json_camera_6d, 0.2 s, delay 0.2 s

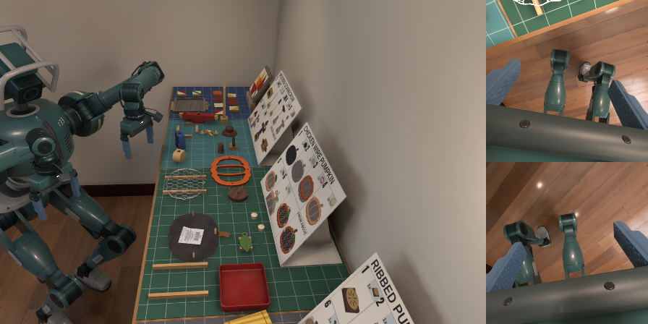R -534 122 1073, -4 83 55, -44 49 -76, 110. L -368 -52 1311, -4 83 55, -43 48 -76, 110. Base. Camera 863, 4 -83 -55
{"right": {"position": [-0.534, 0.122, 1.073], "rotation": [0.900, 0.267, -0.345, -0.435, 0.485, -0.759], "gripper": 0.110}, "left": {"position": [-0.368, -0.052, 1.311], "rotation": [0.900, 0.267, -0.344, -0.434, 0.484, -0.760], "gripper": 0.110}, "base": [0.000, 0.000, 0.000]}

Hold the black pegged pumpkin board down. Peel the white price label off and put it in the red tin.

{"right": {"position": [-0.532, 0.123, 1.073], "rotation": [0.899, 0.270, -0.344, -0.436, 0.485, -0.758], "gripper": 0.110}, "left": {"position": [-0.367, -0.050, 1.311], "rotation": [0.900, 0.270, -0.343, -0.434, 0.484, -0.760], "gripper": 0.110}, "base": [0.073, -0.009, 0.063]}
